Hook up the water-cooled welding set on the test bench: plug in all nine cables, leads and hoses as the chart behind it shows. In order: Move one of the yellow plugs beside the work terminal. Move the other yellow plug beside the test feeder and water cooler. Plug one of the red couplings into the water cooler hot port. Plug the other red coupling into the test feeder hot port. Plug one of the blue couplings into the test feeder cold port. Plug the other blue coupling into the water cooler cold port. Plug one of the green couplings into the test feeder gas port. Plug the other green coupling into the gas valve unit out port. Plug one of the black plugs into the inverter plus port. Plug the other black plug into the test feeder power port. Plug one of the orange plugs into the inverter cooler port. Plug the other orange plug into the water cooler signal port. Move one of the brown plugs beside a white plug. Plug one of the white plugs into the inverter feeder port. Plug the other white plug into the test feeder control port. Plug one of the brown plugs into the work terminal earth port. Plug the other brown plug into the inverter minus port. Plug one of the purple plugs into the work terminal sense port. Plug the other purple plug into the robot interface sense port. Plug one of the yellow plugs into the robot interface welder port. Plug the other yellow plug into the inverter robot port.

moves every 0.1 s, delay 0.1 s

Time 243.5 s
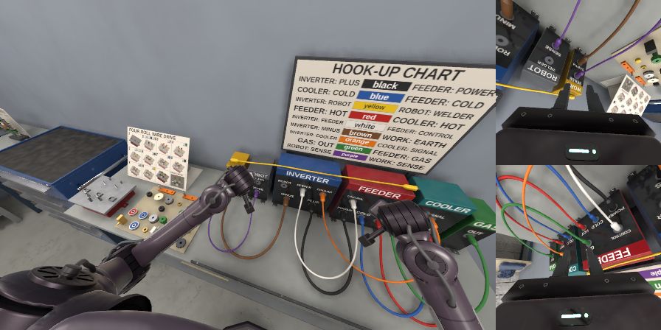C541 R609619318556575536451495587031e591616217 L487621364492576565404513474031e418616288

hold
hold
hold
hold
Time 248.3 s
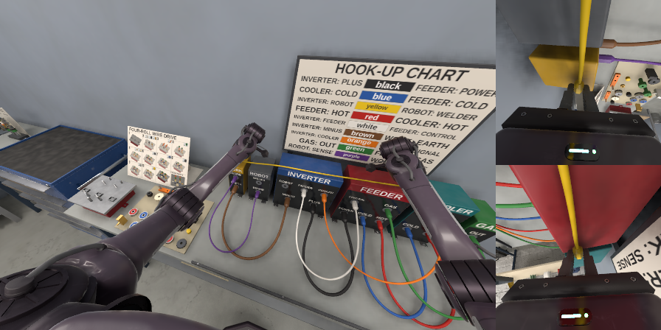C541 R650616349567574489531486594017e596585266 L483627407460586532457513411017e453594315

hold
hold
R497489495500496499500 L499484497503504500500
R494478492500492499500 L500468495507507501500
R492470489501489499500 L500455492510509502500
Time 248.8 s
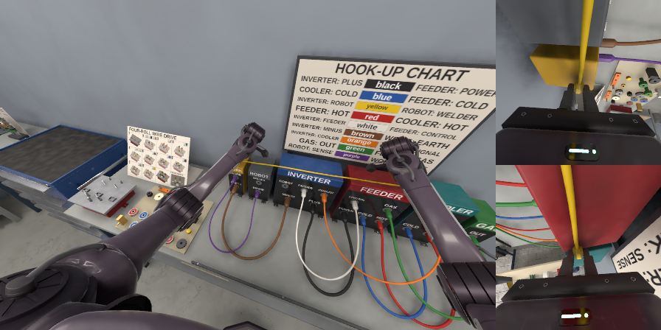C541 R649613348568573492526486595017e598587261 L483623406461585537454517413017e448595314

R491467488501487499500 L500449491511511502500
R490468487500486498500 L500449490512511502500
R487471485500486498500 L499454486512512502500
R482479477500485498500 L496468474510512503500
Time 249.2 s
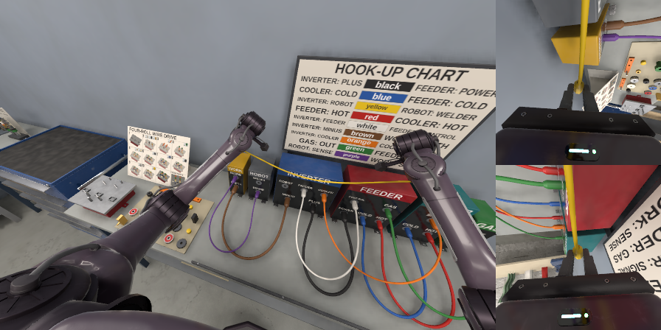C541 R646601345569572505508484598017e602591256 L483603403466576555441528424017e441595315

R475487469500484497500 L492483461507512503500
R469494467500485496500 L491495453506512504500e469519477
R465500470499485497500e492525471 L491502452505511504500
R458508479498485499500 L494509461501511505500
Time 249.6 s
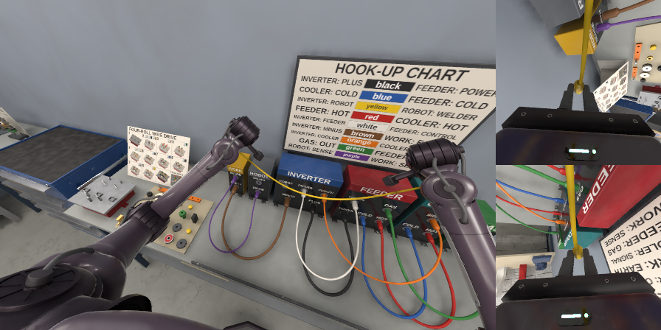C541 R636594333569569523484484597017e603601241 L481594388475567570426534441017e427602307

R452514488498487500500 L497513470497511507500
R450517495497487501500 L500517475496510507500
R449518497497487501500 L501518476496510507500
R448518496498487501500 L501517476496510507500
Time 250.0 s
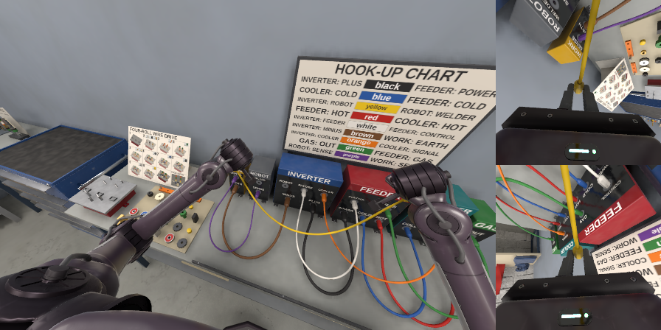C541 R616599327563569535463487592017e598610233 L480599373481565573415526455017e418607299

R449516495498487501500 L502516477496510506500
R448515498498487501500 L505517481496511506500
R448516504498487501500 L508517486497511507500
R449515511499487502500 L512516491498511505500
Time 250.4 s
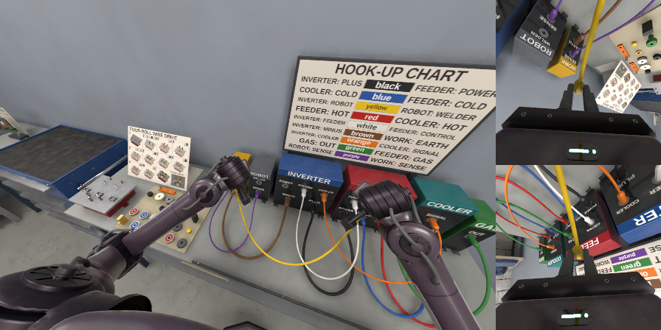C541 R593607327555571545445490583017e594613230 L481607364486568572406514469018e414610292

R450513516500487503500 L515515496499511502500
R451512520500487504500 L518514501500512500500
R452510523501487504500 L519512504500512499500
R453509524501488503500 L521512507500512499500
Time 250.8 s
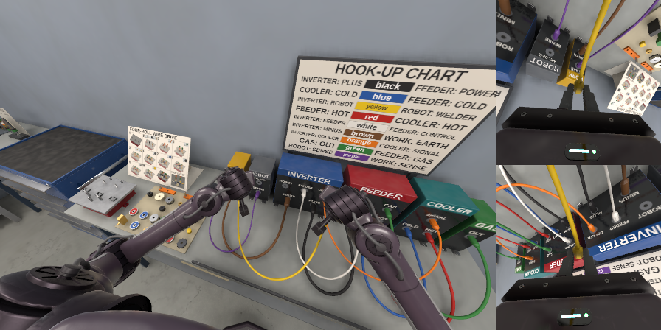C541 R568614335540573555428488569017e587616238 L489615363497568573401509488018e415613288

R454509525501488503500 L523512509501512499500
R454509526501488504500 L522513510501512500500
R455511526501488504500 L521515511500512500500
R462519526501488503500 L520522511499513498500
